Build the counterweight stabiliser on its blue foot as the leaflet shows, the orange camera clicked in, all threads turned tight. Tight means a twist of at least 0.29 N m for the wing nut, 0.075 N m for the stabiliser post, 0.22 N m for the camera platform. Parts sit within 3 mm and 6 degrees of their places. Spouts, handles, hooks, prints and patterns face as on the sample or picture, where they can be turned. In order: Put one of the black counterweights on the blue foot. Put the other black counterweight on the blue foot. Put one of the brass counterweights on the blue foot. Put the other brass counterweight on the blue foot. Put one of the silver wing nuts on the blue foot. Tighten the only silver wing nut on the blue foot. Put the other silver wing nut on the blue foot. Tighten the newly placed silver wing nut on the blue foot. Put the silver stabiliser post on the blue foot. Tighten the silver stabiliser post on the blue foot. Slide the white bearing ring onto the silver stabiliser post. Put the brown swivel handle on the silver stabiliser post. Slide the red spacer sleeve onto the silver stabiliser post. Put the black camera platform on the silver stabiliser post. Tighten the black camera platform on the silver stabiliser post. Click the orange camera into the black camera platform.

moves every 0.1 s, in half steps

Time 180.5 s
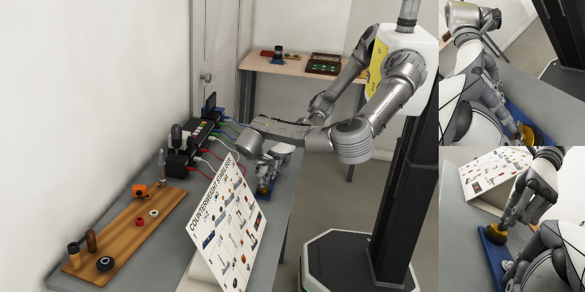C528 R557713591474594477428465440000t523548587i518555635m506547580r489543571e623683698 L544704565500600500444500417003t516463634i517434636m507453577r489456569e591623498

L500502502500484500500t500501500m500500501r500500501
L502504502500468500500t499504501i500498500
L502504500500462500500t499507500i500494500m500500502r500500502
L502502500500462500500t499508500i500493500m500500502
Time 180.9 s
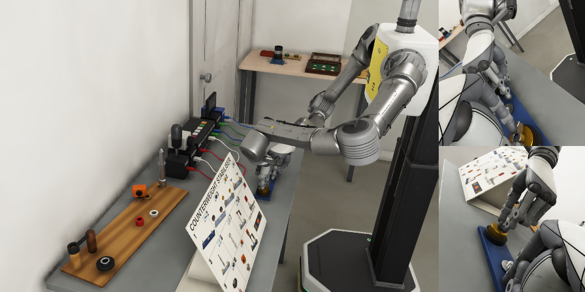C528 R557713591474594477428465440000t523548587i518555635m506547580r489543571e623683698 L545705565500600499462500407010t515468634i517431636m507453579r489457570e594622495

Ri500499499 L500496502500460502500
L500490502500464502500
L500474500500478502500
L500464502
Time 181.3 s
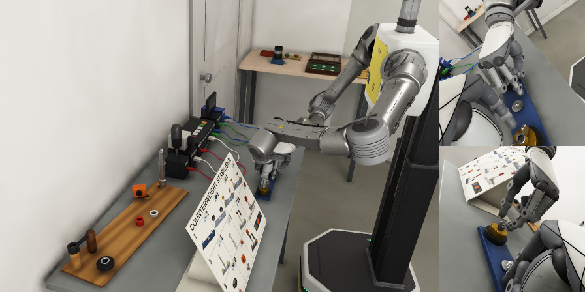C528 R557713591474594477428465440000t523548587i518555635m506547580r489543571e623683698 L544701565499600499482499402016t515472634i517427636m507453580r489456571e599619491

L500472502
L500488502
Ri500500499
hold
L500502500t500501500i500499500
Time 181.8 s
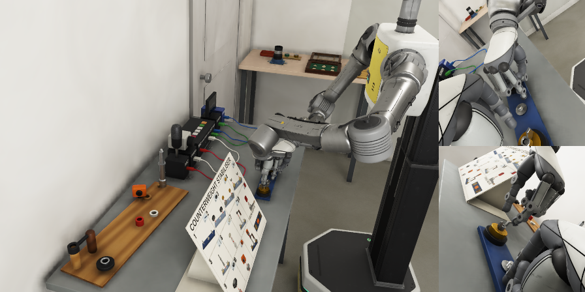C528 R557713591474594477428465440000t523548587i518555635m506547580r489543571e623683698 L544699566499600499482499402016t515472634i517427636m507453580r489456571e599617490

L493512493500500498500t499505500i499495500
L485522484502500498500
L488524488
L497520496
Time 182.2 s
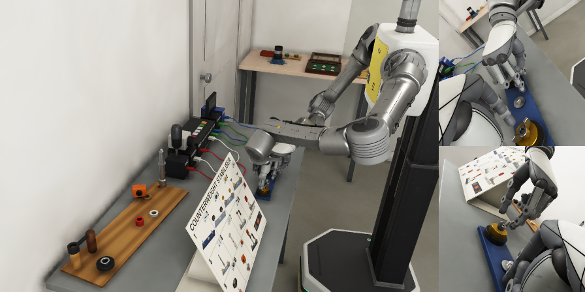C528 R557713591474594477428465441000t523548587i518555635m506547580r489543571e623683698 L542702563500600500482501402023t514477634i516422636m507453580r489456571e599619491

L502512502
L500504502
hold
hold
hold
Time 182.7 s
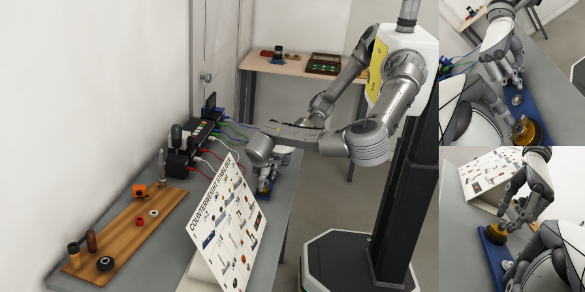C528 R557713591474594477428465441000t523548587i518555635m506547580r489543571e623683698 L542704563500600500482500402023t514477634i516422636m507453580r489456571e599620491

L506500501
L510500500e503490495
L512498500
L512498500
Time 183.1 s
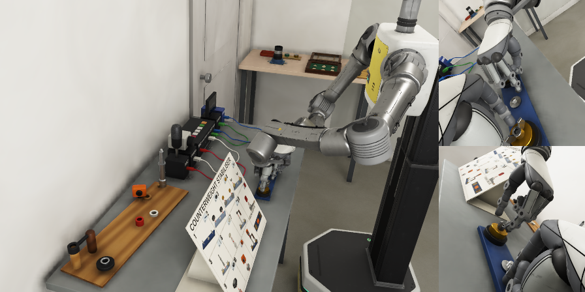C528 R557713591474594477428465440000t523548587i518555635m506547580r489543571e623683698 L544704563500600500482500402023t514477634i516422636m507453580r489456571e599619491

L512500496
L511500494
L509500494
L509500494
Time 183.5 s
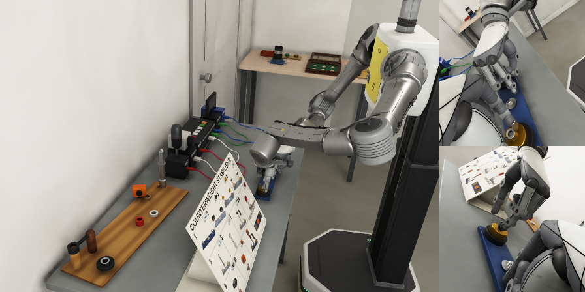C528 R557713591474594477428465441000t523548587i518555635m506547580r489543571e623683698 L546704562500600500482500402023t514477634i516422636m507453580r489456571e601618489

L507500491
L506500489
L506500489i501502499
L504500489i501503499
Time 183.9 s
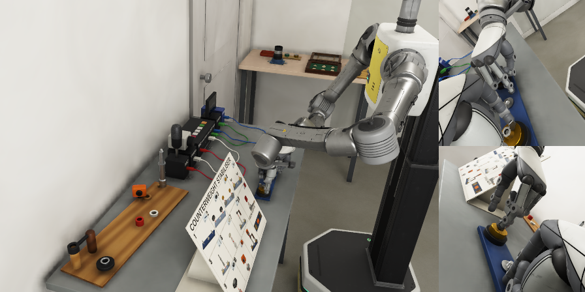C528 R557713591474594477428465440000t523548587i518555635m506547580r489543571e623683698 L548704560500600500482500402025t514477634i515418636m507453580r489456571e602617488

L500500488i501505499
L498500488i501507499
L498498488i501508499
L496498488
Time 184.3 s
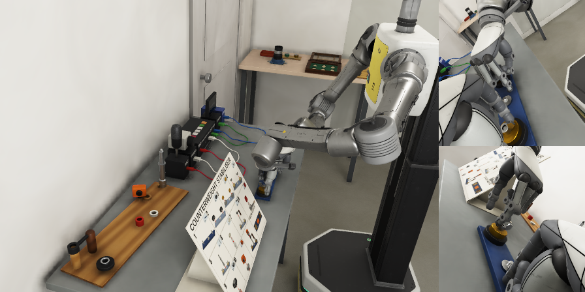C528 R557713591474594477428465440000t523548587i518555635m506547580r489543571e623683698 L547704558500600500482501402026t514477634i516418635m507453580r489456571e603617488

L494500489i501509499
L490500489i501510499
L502498502i501511499
Ri500498499 Li501512499
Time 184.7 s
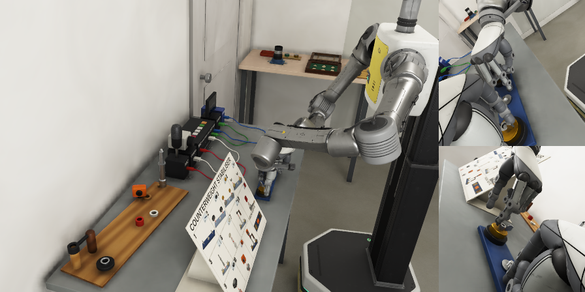C528 R557713591474594477428465440000t523548587i518556636m506547580r489543571e623683698 L547704557500600500482501402023t514477634i517422635m507453580r489456571e603617488

Li501511499
Ri500497499
hold
Li500506499
Ri500496498 L500498502i500505499
L501494504
L503486506i500504499
